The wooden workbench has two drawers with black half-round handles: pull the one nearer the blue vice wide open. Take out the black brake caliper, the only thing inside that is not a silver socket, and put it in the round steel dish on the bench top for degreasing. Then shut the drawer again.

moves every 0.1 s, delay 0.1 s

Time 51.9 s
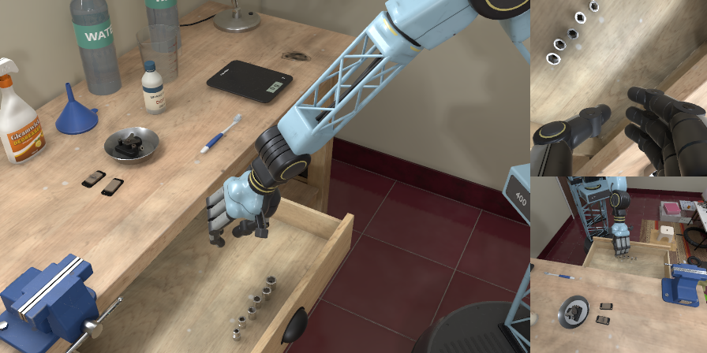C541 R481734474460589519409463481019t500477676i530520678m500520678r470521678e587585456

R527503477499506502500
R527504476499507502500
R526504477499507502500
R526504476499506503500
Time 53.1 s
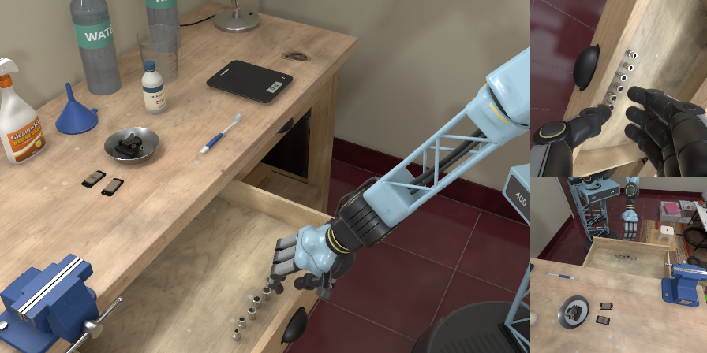C541 R514741444454585524414450511019t500477676i530520678m500520678r470521678e612589406

R523518480499508506500
R522523481499508507500
R521527481499508508500
R518529485499509509500
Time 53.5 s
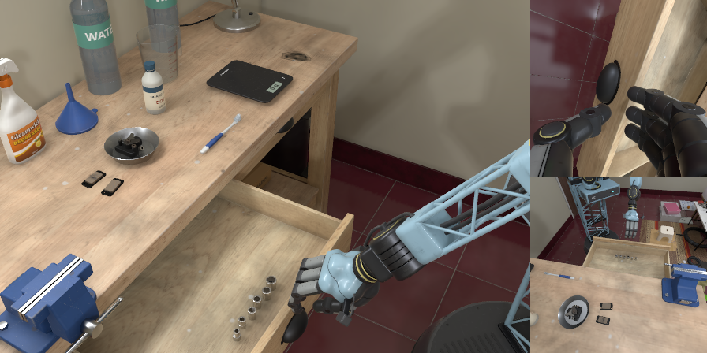C541 R523749436449582528421443522019t500477676i530520678m500520678r470521678e623603385

R515532488499509510500e526555448
R510533491499508510500
R506532495500507509500
R502528498500505507500
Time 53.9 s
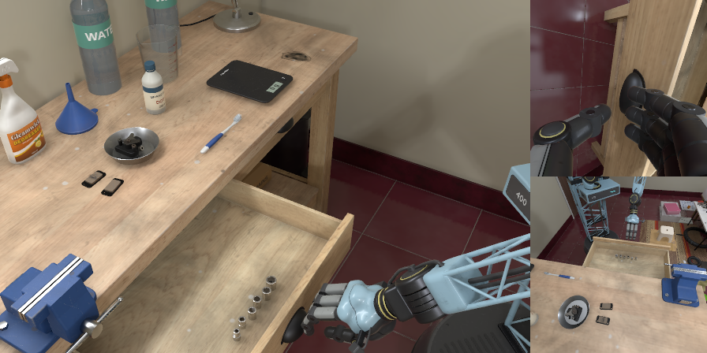C541 R529762431443575533433434533019t500477676i530520678m500520678r470521678e633626365

R498521500499504505500
R497512501499503504500
R498505500
R500501500
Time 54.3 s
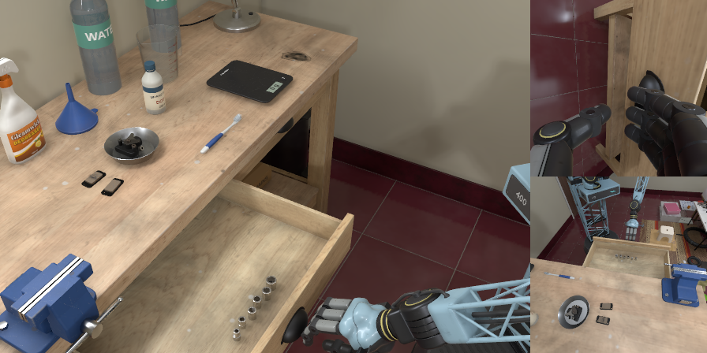C541 R528770431439571536440429537019t500477676i530520678m500520678r470521678e635637360

hold
hold
R496500502
R490500506
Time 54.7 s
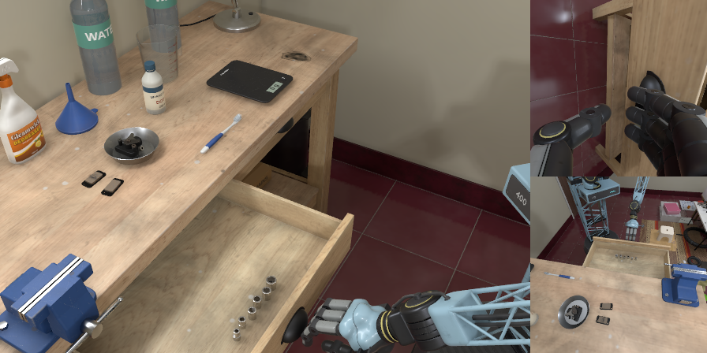C541 R528770431439571536440429536019t500477676i530520678m500520678r470521678e634637360

R483500510
R479500513
R472501516502500503500i500503501m500503501
R465503520503500505500i500505502m500505502r500505501
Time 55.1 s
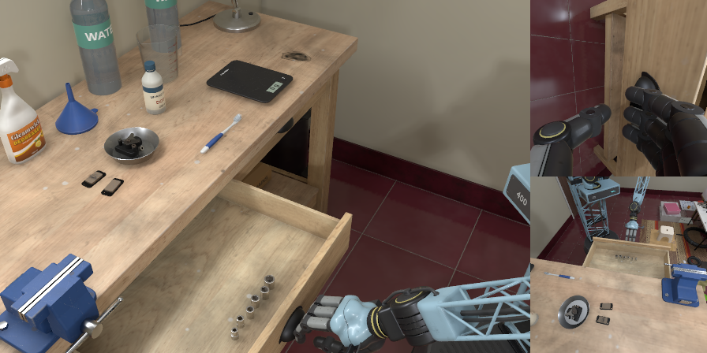C541 R521770435439570537440429536016t500477676i530516676m500516676r470516677e627639362

R460503523504500506500i500506503m500506502r500506502
R455503527504500507500i500506503m500506502r500507502
R452503528504500508500i500507503m500507503
R451503529505500509500i500507503m500507503r500507502
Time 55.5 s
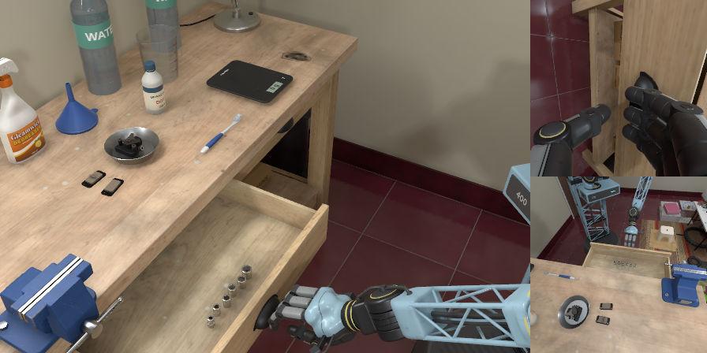C541 R505770444433562541447421532017t500477676i530518677m500518677r470518677e618654361

R451502529505500509500i500507502m500507502r500507502
R450502530505500509500i500508502m500508502r500507502
R450501530505500509500r500507502
R451501530505500509500
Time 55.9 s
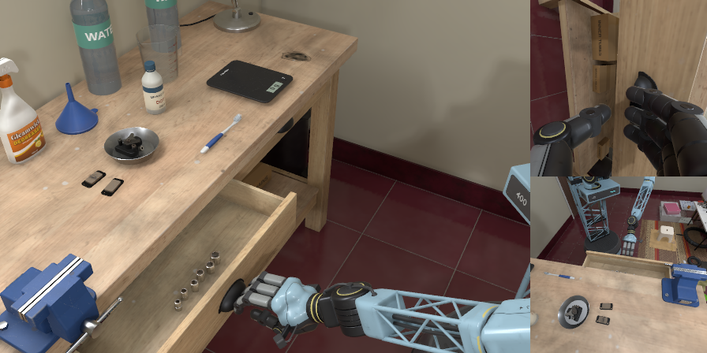C541 R486772456426551545457414526018t500477676i530519678m500519678r470519677e608675362

R451501530505500510500i500508502m500508502r500507502e480562512
R451501530505499509500e480564516
R451501529505499507500e475551521
R452499529503500506500r500506502e470535525
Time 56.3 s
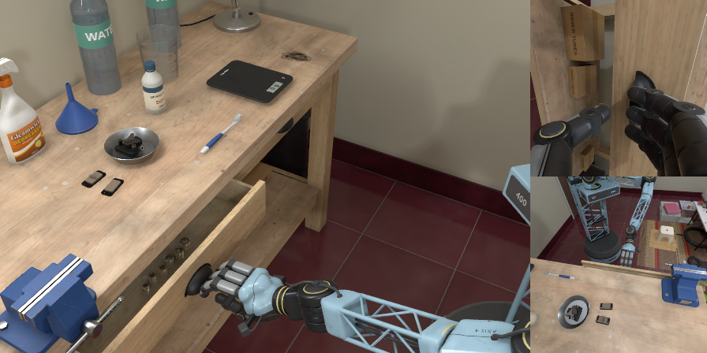C541 R466772468421539547467408519020t500477676i530521678m500521678r470521678e599697369

R456499526m500506502e468521526
R461499524i500507502
R467498520i500506502m500505502
R472498517r500504502
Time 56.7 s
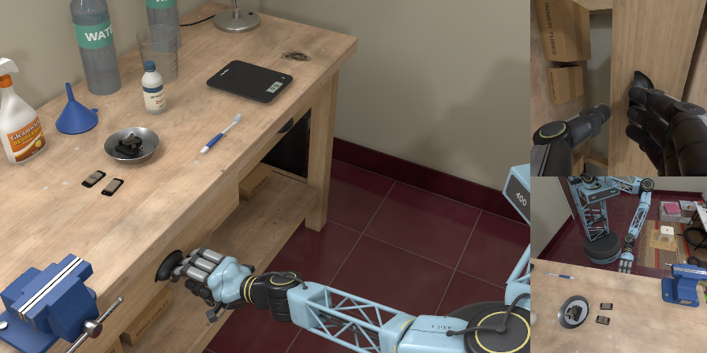C541 R450772478420535548470406518021t500477676i530522678m500522678r470522678e586702379

R478499514
R483499511i500505502m500504502
R488499508i500504502r500503501
R491500506m500504502
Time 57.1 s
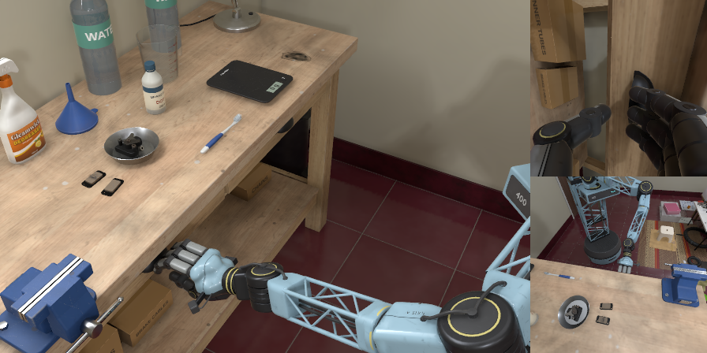C541 R443772482419534548471406518020t500477676i530521678m500521678r470521678e582702383

Rr500505502
hold
R492502504m500507502
Ri500508503
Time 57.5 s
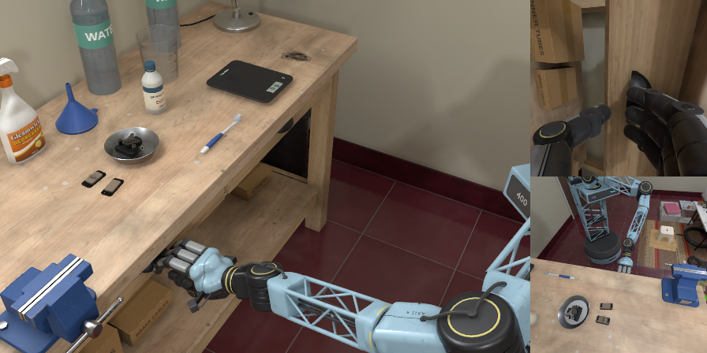C541 R442772482419534548471406518018t500477676i530519678m500519678r470519678e582703383

R494502504t500498500i500510503m500509503r500509502
R500502501t500495500i500514503m500514503r500513502
R507501496t500492500i500519503m500519502r500518502
R517498490t500489500i500523501m500522501r500521501
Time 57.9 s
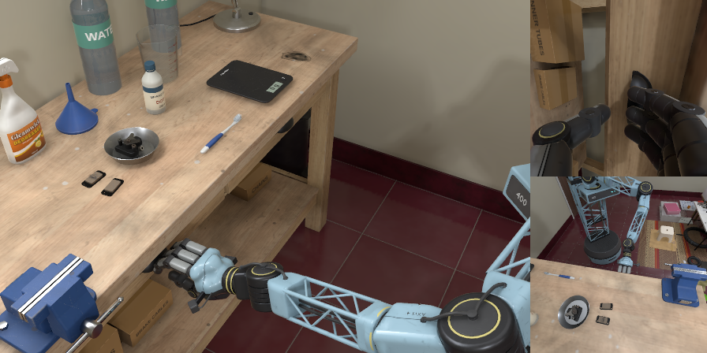C541 R443772481419534548471406518026t500475676i530524679m500524679r470525679e583703382

R526497485i500518499m500514499r500511499
R534495481i500501498m500500499r500500499
R536491478i500492499m500493499r500494499
R532488480
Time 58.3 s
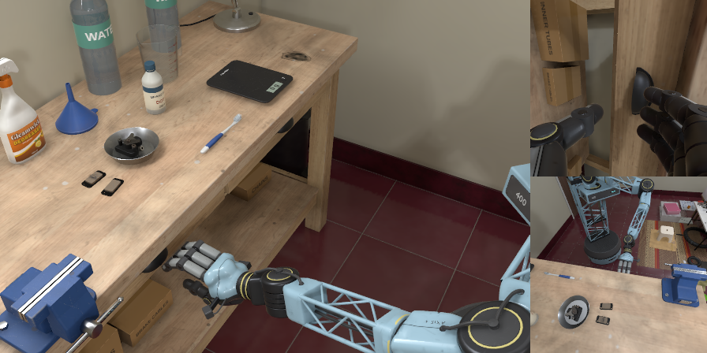C541 R455771475419534548471406518050t500465676i530541679m500539679r470538679e593699373

R527489484
R520491490i500497500r500498500
R514493492
R507497496m500499500e509502495
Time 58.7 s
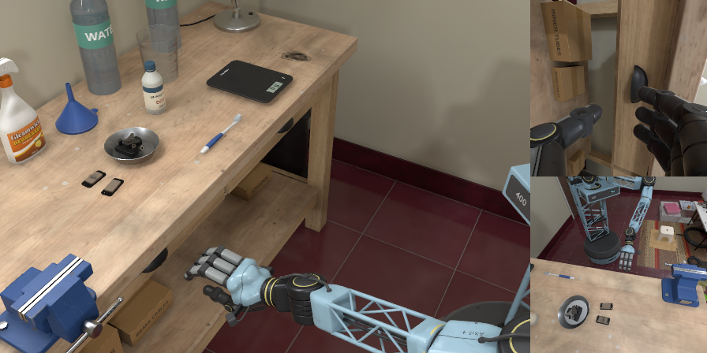C541 R465766469419534548471406518046t500465676i530534679m500534678r470534678e602694367

Re503504499
hold
hold
hold
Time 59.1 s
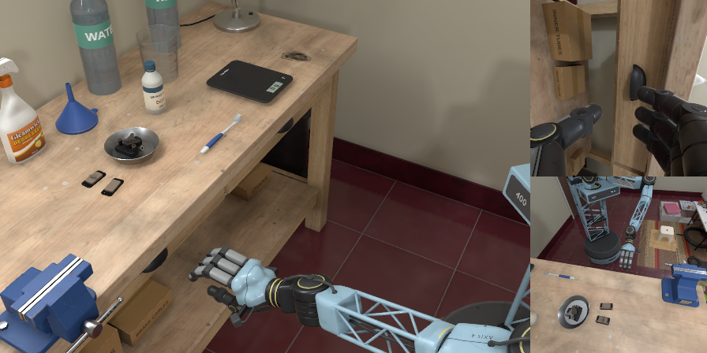C541 R466766468419534548471406518045t500465676i530533678m500533678r470533678e603695366

hold
hold
hold
hold
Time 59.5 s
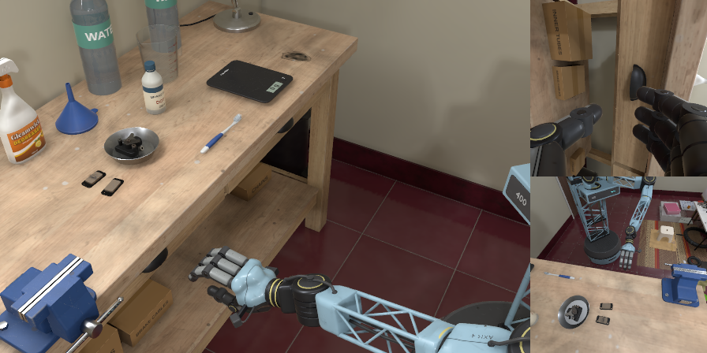C541 R466766468419534548471406518045t500465676i530533678m500533678r470533678e603695366

hold
hold
hold
hold
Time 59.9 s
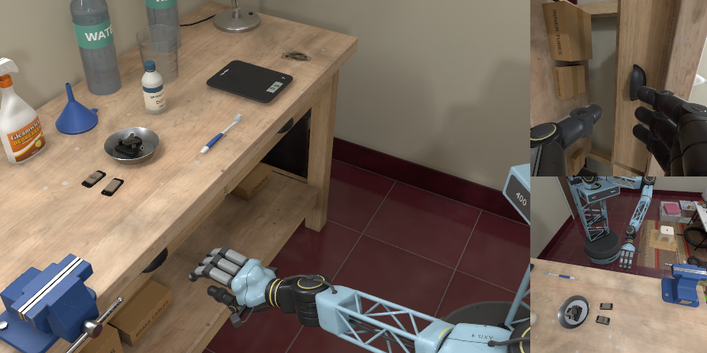C541 R466766468419534548471406518045t500465676i530533678m500533678r470533678e603695366

done
